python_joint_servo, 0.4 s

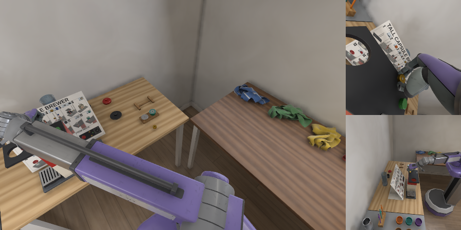R joints -37 96 173 -35 -65 25, 707 367 303, 15 -31 -94, 97 21 9, 18, tips 13 31 121, 25 62 123, 7 65 123, -8 29 71, -16 31 62. Torso joints 717. Base. Camera 22 130 894, 55 -36 -75, -55 -84 0
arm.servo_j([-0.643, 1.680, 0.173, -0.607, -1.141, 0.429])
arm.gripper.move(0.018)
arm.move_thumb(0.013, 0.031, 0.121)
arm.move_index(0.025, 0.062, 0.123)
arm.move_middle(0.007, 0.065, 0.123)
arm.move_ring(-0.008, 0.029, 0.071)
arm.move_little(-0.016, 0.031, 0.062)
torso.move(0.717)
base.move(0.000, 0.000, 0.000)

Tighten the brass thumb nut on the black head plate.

arm.servo_j([-0.674, 1.674, 0.205, -0.724, -1.328, 0.682])
arm.gripper.move(0.002)
arm.move_thumb(0.020, 0.063, 0.105)
arm.move_index(0.021, 0.043, 0.116)
arm.move_middle(0.005, 0.046, 0.114)
arm.move_ring(-0.008, 0.028, 0.065)
arm.move_little(-0.016, 0.030, 0.058)
